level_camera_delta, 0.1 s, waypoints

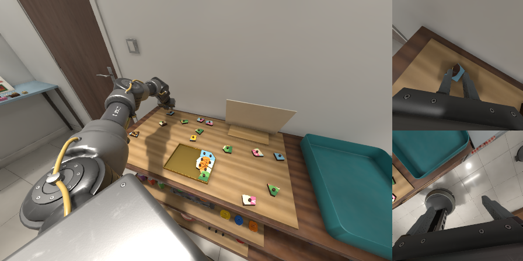R 565 246 -82, 0 100 0, 76 0 -65, 110. L -197 496 861, 3 81 58, 100 0 -5, 24. Base. Head 41 39. Camera 567, 0 64 77, 100 0 0

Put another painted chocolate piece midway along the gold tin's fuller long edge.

R500500501 L496505513504507499500 B500500500 E497500
